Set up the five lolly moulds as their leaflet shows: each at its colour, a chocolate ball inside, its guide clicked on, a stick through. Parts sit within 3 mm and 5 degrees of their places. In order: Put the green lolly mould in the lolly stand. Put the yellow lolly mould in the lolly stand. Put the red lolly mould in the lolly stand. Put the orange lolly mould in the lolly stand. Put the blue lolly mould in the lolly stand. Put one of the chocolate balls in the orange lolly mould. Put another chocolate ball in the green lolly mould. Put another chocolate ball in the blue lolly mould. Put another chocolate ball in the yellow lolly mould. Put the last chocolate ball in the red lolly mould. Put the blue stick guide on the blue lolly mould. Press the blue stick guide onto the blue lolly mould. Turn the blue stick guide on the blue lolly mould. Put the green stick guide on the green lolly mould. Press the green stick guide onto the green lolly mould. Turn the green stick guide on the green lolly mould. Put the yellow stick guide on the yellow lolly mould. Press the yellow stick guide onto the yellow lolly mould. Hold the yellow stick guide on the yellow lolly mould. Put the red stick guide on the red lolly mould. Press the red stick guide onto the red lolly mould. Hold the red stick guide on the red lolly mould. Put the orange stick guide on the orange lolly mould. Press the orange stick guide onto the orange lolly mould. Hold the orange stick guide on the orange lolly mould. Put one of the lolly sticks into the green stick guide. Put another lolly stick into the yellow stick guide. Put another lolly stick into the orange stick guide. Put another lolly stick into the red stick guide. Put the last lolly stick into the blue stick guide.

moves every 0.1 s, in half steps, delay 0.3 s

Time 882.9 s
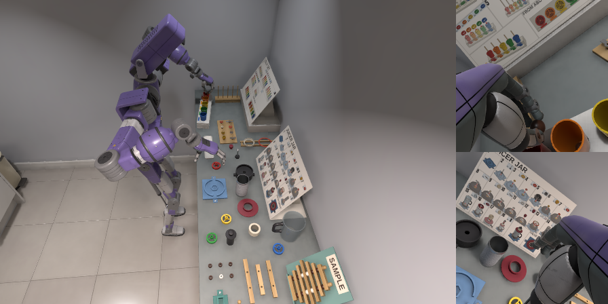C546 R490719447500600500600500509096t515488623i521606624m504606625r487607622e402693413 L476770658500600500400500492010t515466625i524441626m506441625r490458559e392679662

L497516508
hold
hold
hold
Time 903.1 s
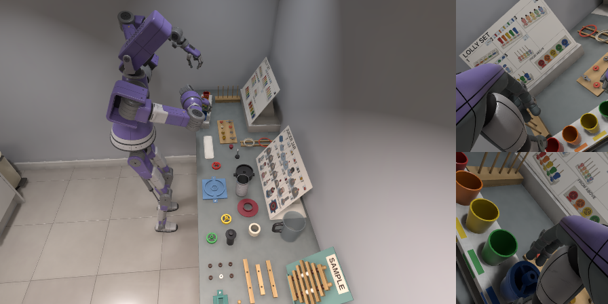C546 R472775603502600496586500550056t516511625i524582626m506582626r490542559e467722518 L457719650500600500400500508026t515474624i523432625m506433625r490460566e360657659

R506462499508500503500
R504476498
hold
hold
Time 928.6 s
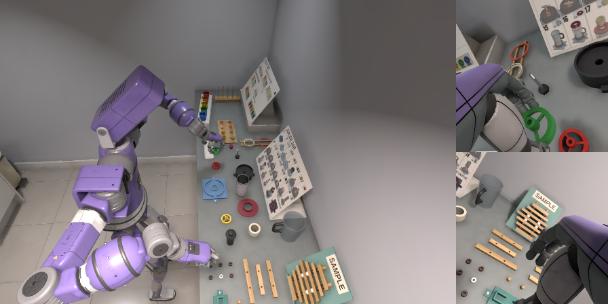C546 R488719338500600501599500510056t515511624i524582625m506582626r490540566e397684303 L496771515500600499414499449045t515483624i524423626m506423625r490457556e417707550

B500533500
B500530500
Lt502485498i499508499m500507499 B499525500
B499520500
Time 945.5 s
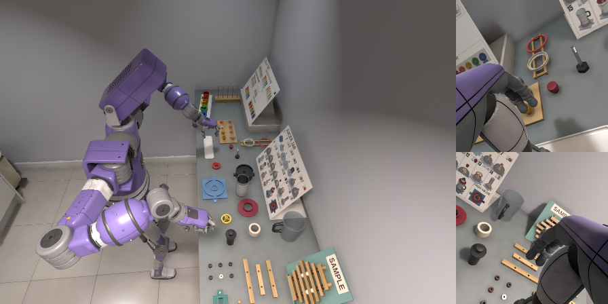C546 R484719365500600500599500510056t515511624i524582625m506582626r490540566e394684330 L487772542502600502406502466059t515491625i524417626m506416625r490460566e408702580

L525510384500508502500e585556447
L525508384500510502500e585550439
L525506386500510500500e580546433
L523510386500510500500e577546424
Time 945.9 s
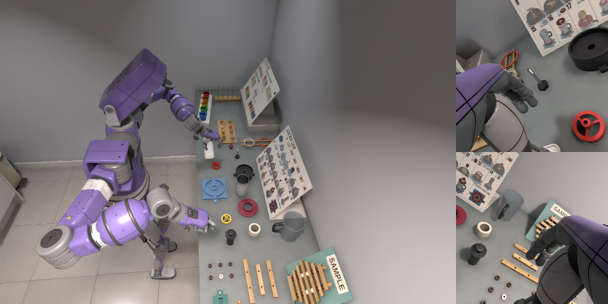C546 R484719365500600500599500510056t515511624i524582625m506582626r490540566e394684330 L492774519502600501404502472059t515491625i524417626m506416625r490460566e423715572

L527506382498508500500e574540418
L527506386498508500500e568534415
L525506386500510500500e563528410
L525508384500510500500e557524404
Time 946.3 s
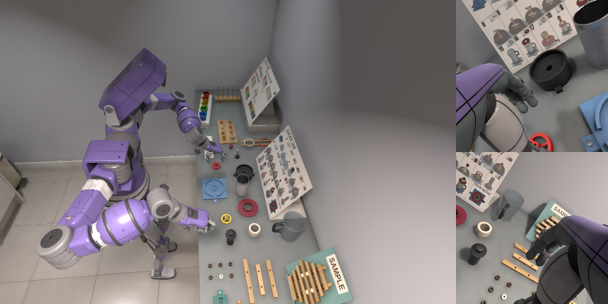C546 R484719365500600500599500510056t515511624i524582625m506582626r490540566e394684330 L497776495501600501402501479059t515491625i524417626m506416625r490460566e440725558

L525506388500508500500e549516405
L525508384498508500500e544514398
L525508384498510500500e538510400
L525508386498510500500e532504399
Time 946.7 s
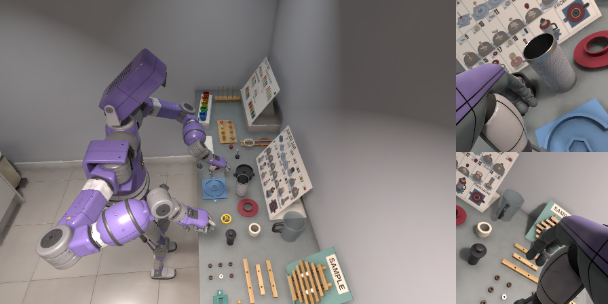C546 R484719365500600500599500510056t515511624i524582625m506582626r490540566e394684330 L502777472500600501401501485059t515491625i524417626m506416625r490460566e453731540

L525512386500510500500e526500394
L527514386500508500500e518498393
L524518398498508500500e511494405
L520520412498508498500e513480419
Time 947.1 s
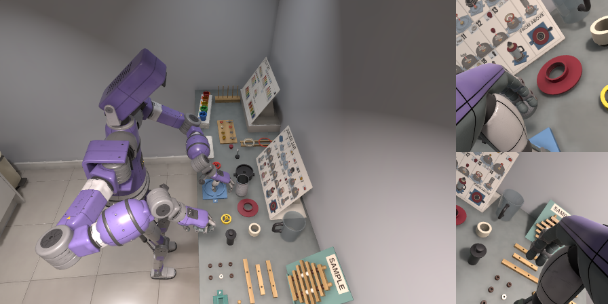C546 R484719365500600500599500510056t515511624i524582625m506582626r490540566e394684330 L507779448500600500400500491059t515491625i524417626m506416625r490460566e461733519

L515524437498506498500e509480441
L511526459498506500500
L504520480
L501510492
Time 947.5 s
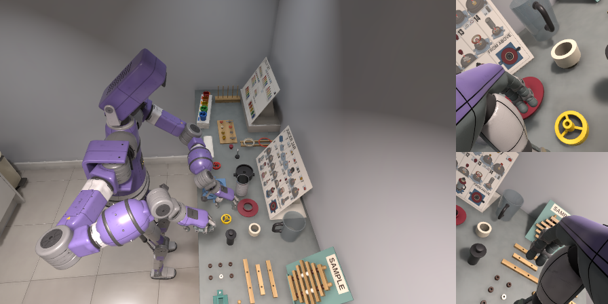C546 R484719365500600500599500510056t515511624i524582625m506582626r490540566e394684330 L511783427500600500400500497059t515491625i524417626m506416625r490460566e464731499

hold
hold
L500520500
L500540500
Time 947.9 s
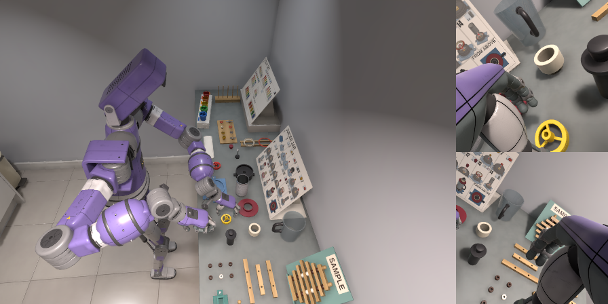C546 R484719365500600500599500510056t515511624i524582625m506582626r490540566e394684330 L512786421499600500400499499059t515491625i524417626m506416625r490460566e464730493

L500548500
L500544500
L500532502
L500522502
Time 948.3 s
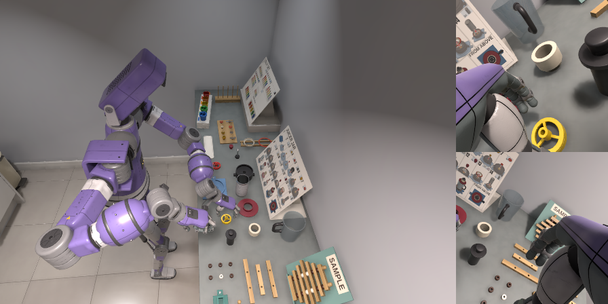C546 R484719365500600500599500510056t515511624i524582625m506582626r490540566e394684330 L513790421500600500400500499059t515491625i524417626m506416625r490460566e463731492

hold
hold
hold
hold
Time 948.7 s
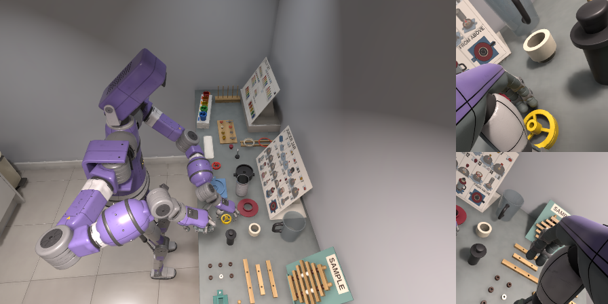C546 R484719365500600500599500510056t515511624i524582625m506582626r490540566e394684330 L513797421500600500400500499059t515491625i524417626m506416625r490460566e461734491

Lt500498500i500503500m500503500
Lt500496500i500505500m500505500
Lt500495500i500505500m500505500
Lt500496500i500505500m500505500
Lt500496500i500505500m500505500
Lt500501500i500505500m500505500
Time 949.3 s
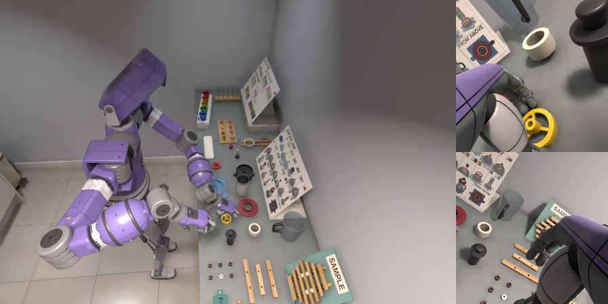C546 R484719365500600500599500510056t515511624i524582625m506582626r490540566e394684330 L513798421500600500400500499054t515489625i524419626m506419625r490460566e461734491

Lt500499500i500501500m500501500
Lt500493499i500502499m500502499r500500499
Lt501486498i499504499m500503498r500500497
Lt501484498i499507499m500506498
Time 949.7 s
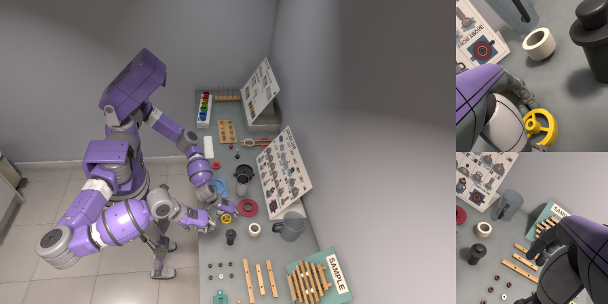C546 R484719365500600500599500510056t515511624i524582625m506582626r490540566e394684330 L513798421500600500400500499047t515487625i524424626m506425626r490460566e461734491

Lr500500497
L500494498t501485498i499509499m500508499r500500497
L500486498
L500476500r500499497
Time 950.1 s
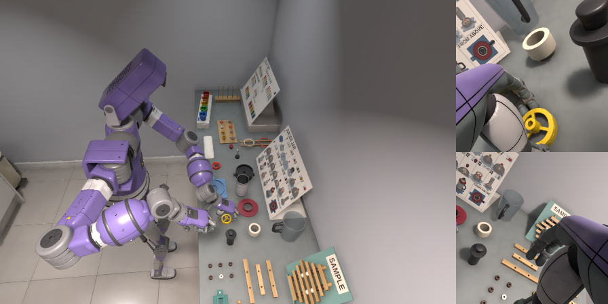C546 R484719365500600500599500510056t515511624i524582625m506582626r490540566e394684330 L513798421500600500400500499045t515485624i524424625m506424625r490460563e461734491

L500474502
L500482500m500507498r500499497
hold
hold
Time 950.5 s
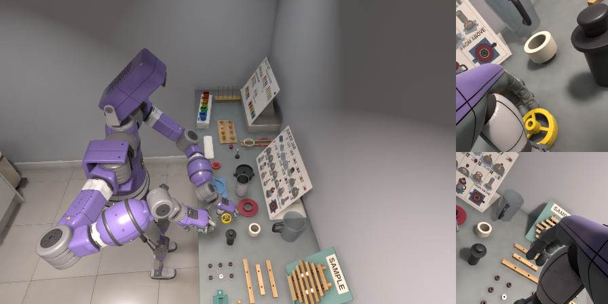C546 R484719365500600500599500510056t515511624i524582625m506582626r490540566e394684330 L513795421500600500400500499045t515485624i524425625m506425626r490459560e461734491

Lr500499498
L500496502e506492503
L499476510
L495454524
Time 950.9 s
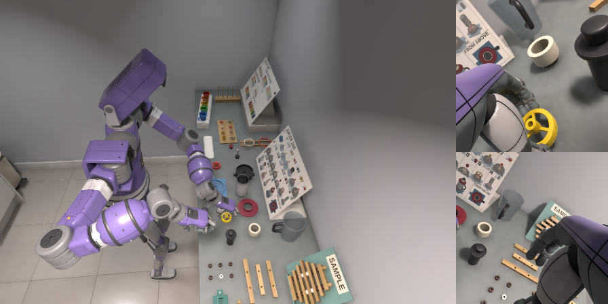C546 R484719365500600500599500510056t515511624i524582625m506582626r490540566e394684330 L513793421500600500400500499045t515485624i524425625m506425625r490458557e462733492

L488448549500498500500
L483452577
L479460594e503490599
L477468600500498502500e496488602
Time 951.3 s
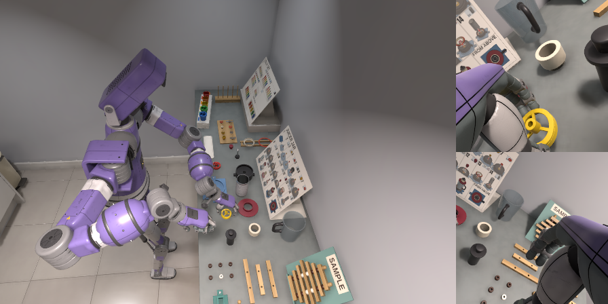C546 R484719365500600501599500510056t515511624i524582625m506582626r490540566e394684330 L512787424500600500400500499045t515485624i524425625m506425625r490458556e464731495

L474474602502496502500e488488601
L476476604e481488598
L476478604e473486600
L474478604500498502500e465482599
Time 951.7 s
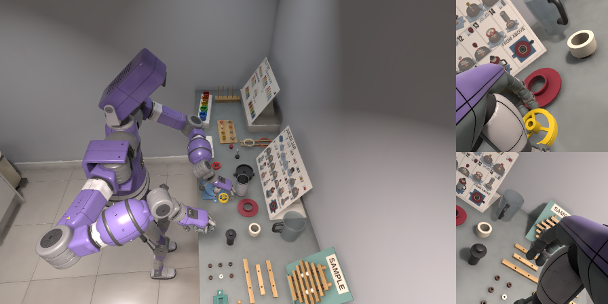C546 R484719365500600501599500510056t515511624i524582625m506582626r490540566e394684330 L508779443500600499400500498045t515485624i524425625m506425625r490458555e464729514

L472478604e461478596
L474476602500498502500e455474592
L474476604502496502500e447470591
L474474602e442466586
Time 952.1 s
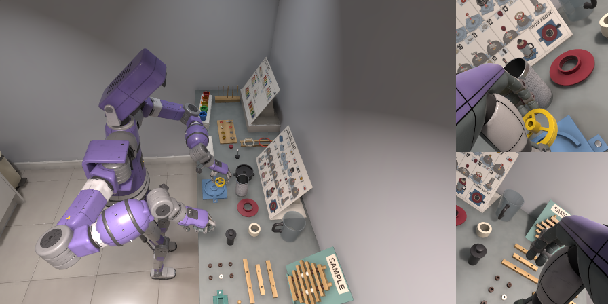C546 R484719365500600501599500510056t515511624i524582625m506582626r490540566e394684330 L503774464500600499400500496045t515485624i524425625m506425625r490458555e459726535

L472476602e436462583
L473478596500498500500e433462577
L479478582500498500500
L483484564
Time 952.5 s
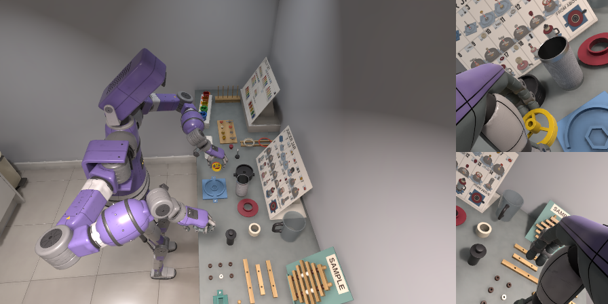C546 R484719365500600501599500510056t515511624i524582625m506582626r490540566e394684330 L498769485499600500400499494045t515485624i524425625m506425625r490458555e449720553

L490492539
L496496514
hold
hold
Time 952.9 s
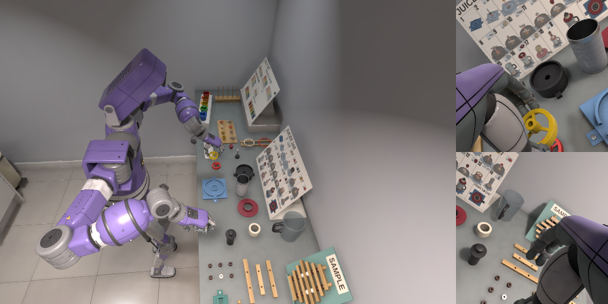C546 R484719365500600501599500510056t515511624i524582625m506582626r490540566e394684330 L493765501499600500400499493045t515485624i524425625m506425625r490458555e436713567

hold
B500502500
Lt500485498r500499500 B500506500
B500511500
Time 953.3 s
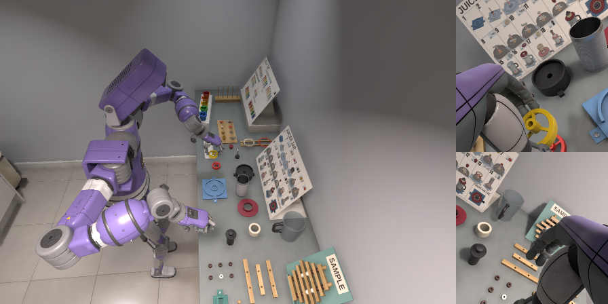C546 R484719365500600500599500510056t515511624i524582625m506582626r490540566e394684330 L493765501499600500400499493045t515485624i524425625m506425625r490458555e435712568

B500515500
B500520500
B500524500
B501528500
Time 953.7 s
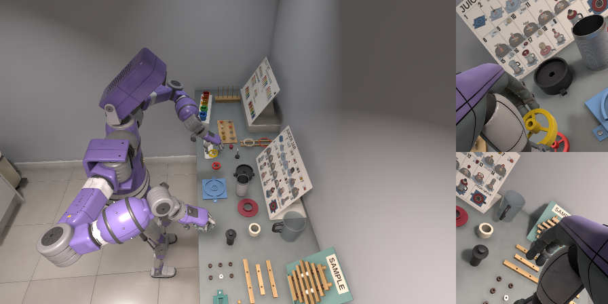C546 R484719368500600501599500510056t515511624i524582625m506582626r490540566e394684332 L493765504499600500400499493045t515485624i524425625m506425625r490457555e434712570

B501530500
B500534500
B500536500
B500538500
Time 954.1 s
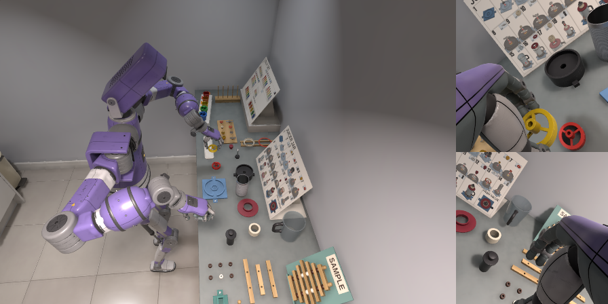C546 R483719378500600501599500510056t515511624i524582625m506582626r490540566e393684341 L492765514499600500400499493045t515485624i524425625m506425625r490457555e434712579

B501539500
B500540501
B500540501
B500541500
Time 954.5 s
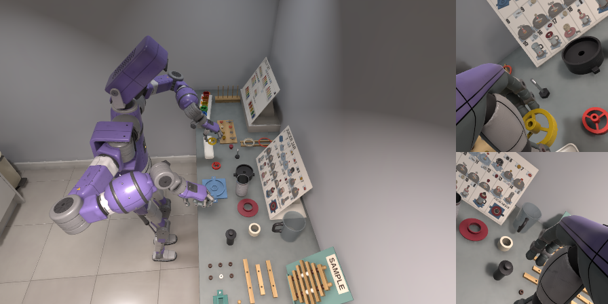C546 R482719393500600501599500510056t515511624i524582625m506582626r490540566e391684356 L491765529499600500400499493045t515485624i524425625m506425625r490457555e432712594

B501539500
B501537500
B501535500
B500533500
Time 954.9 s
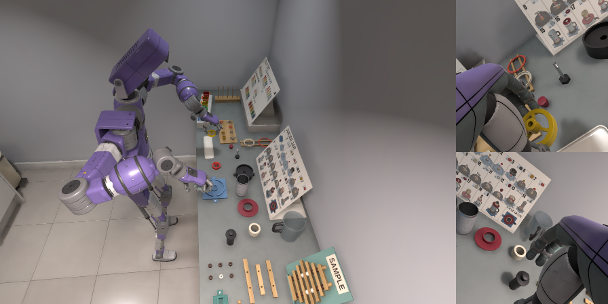C546 R480719410500600500599500510056t515511624i524582625m506582626r490540566e390684372 L489765546499600500400499493045t515485624i524425625m506425625r490457555e430712610

B500531500
B500528500
B500524500
B500520500
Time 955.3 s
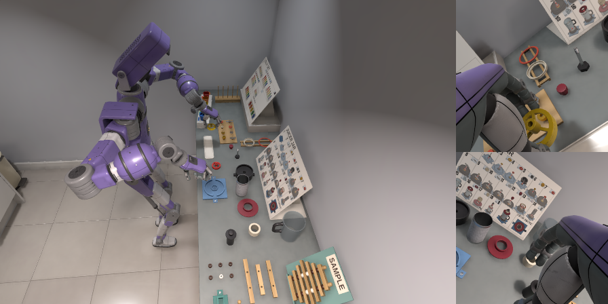C546 R479719424500600500599500510056t515511624i524582625m506582626r490540566e389684387 L488765560499600500400499493045t515485624i524425625m506425625r490457555e429712625

B500516500
B500512500
B500507500
hold
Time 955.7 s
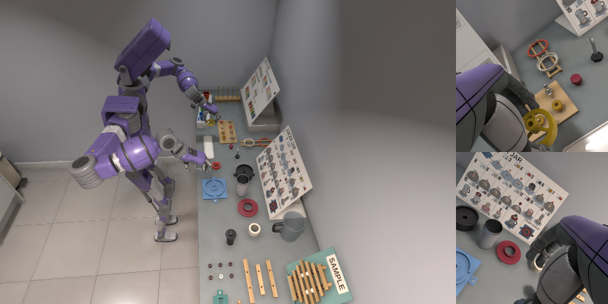C546 R478719434500600500599500510056t515511624i524582625m506582626r490540566e388684397 L487765570499600500400499493045t515485624i524425625m506425625r490457555e428712635

L500500498
hold
hold
hold
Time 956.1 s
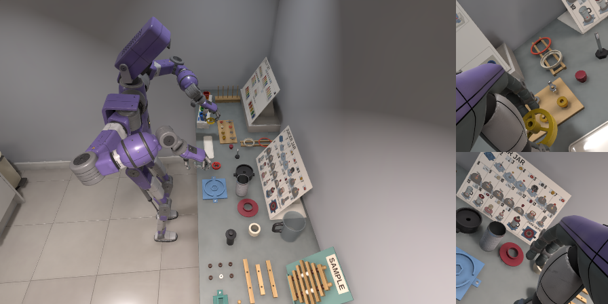C546 R478719436500600500599500510056t515511624i524582625m506582626r490540566e387684401 L486765572499600500400499493045t515485624i524425625m506425625r490457555e428712639

hold
hold
L493496529
L485490561500498500500
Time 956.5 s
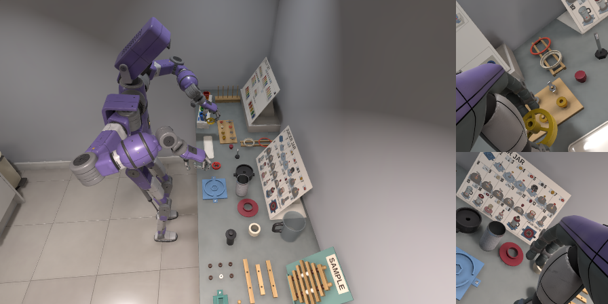C546 R478719436500600500599500510056t515511624i524582625m506582626r490540566e387684401 L486765572499600500400499493045t515485624i524425625m506425625r490457555e428712639

L478488588
L476488602500496500500
L475486608
L476484606500498502500
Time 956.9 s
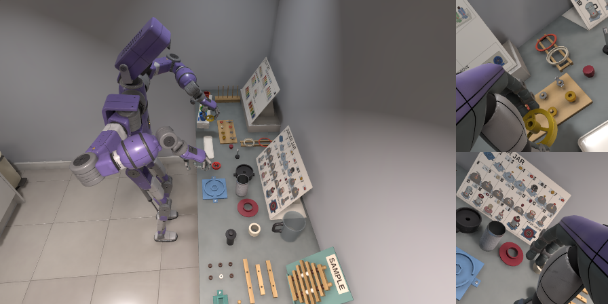C546 R478719436500600501599500510056t515511624i524582625m506582626r490540566e387684401 L485764580499600500400499492045t515485624i524425625m506425625r490457555e423710642

L475484608500498502500
L477482610500496500500
L478482606500496500500
L478484602
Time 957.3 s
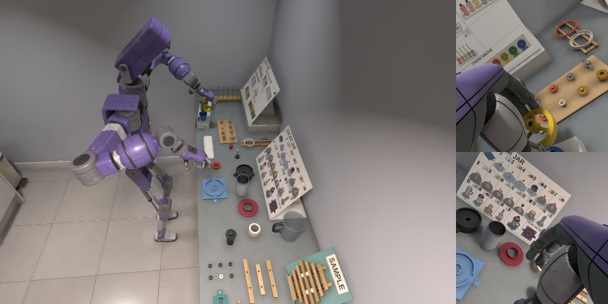C546 R478719436500600501599500510056t515511624i524582625m506582626r490540566e387684401 L480761602498600500400498491045t515485624i524425625m506425625r490457555e404700650

L479490592500498500500
L483498575500496500500
L488510555
L492520533
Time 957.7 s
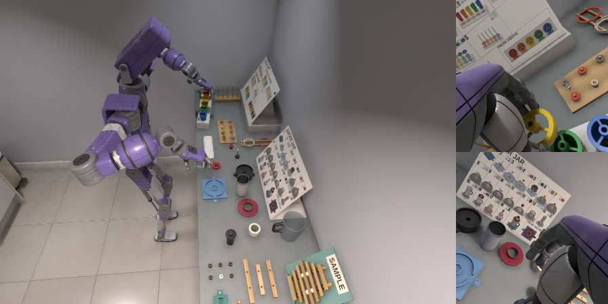C546 R478719436500600501599500510056t515511624i524582625m506582626r490540566e387684401 L476758623498600500401498489045t515485624i524425625m506425625r490457555e387689652

L496518518
hold
hold
hold
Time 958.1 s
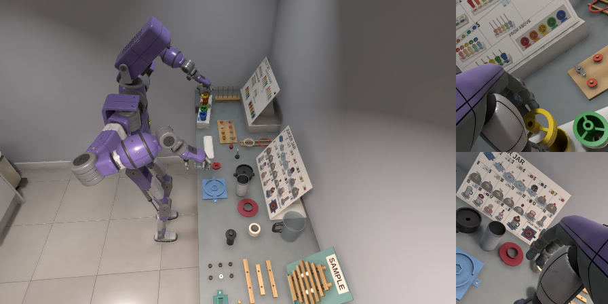C546 R478719436500600500599500510056t515511624i524582625m506582626r490540566e387684401 L473760633498600499401498487045t515485624i524425625m506425625r490457555e382686651

hold
L502530500
L502558500498500498500
L500562500t502485498
L500548500
